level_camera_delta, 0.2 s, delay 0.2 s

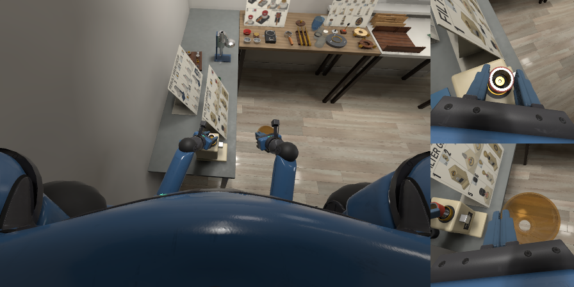R 212 679 358, -19 71 68, 97 0 26, 4. L -20 753 390, 42 70 57, 81 0 -59, 44. Base. Camera 988, 0 91 42, 100 0 0

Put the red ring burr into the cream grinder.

R500500500500500500499 L499525500500500500494
